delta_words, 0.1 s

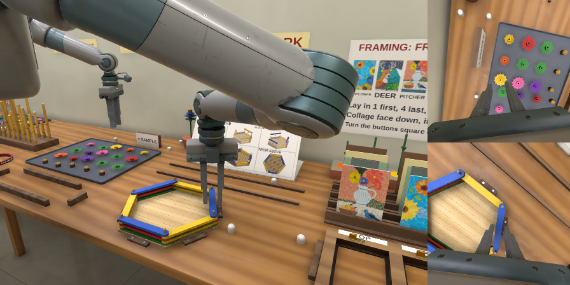R -9 395 684, 0 100 0, 100 0 4, 28. L -435 318 1205, 0 100 0, -13 0 -99, 36. Base. Camera 440, 0 32 95, 100 1 0

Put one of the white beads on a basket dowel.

R up 11 near 1 L right 0 B500500500
